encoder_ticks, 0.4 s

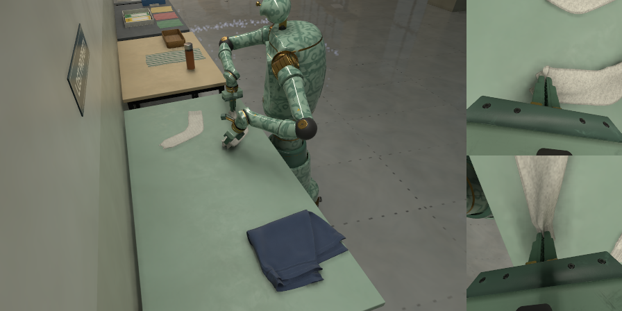R joints 85 13 -106 114 99 -93 14, 326 -8 859, 0 0 -100, 88 47 0, 3. L joints -30 62 8 137 64 -63 25, 340 311 861, 46 -26 -85, -50 -87 0, 3. Torso joints 330. Base. Camera 218 1580 1791, 6 -78 -63, -100 -5 -3
3017,2199,842,3342,3177,986,2208,3,1708,2749,2135,3602,2772,1327,2337,3,330,0,0,2048

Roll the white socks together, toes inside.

3072,2204,873,3344,3255,972,2203,1,1786,2832,2135,3613,2863,1288,2396,0,330,0,0,2048
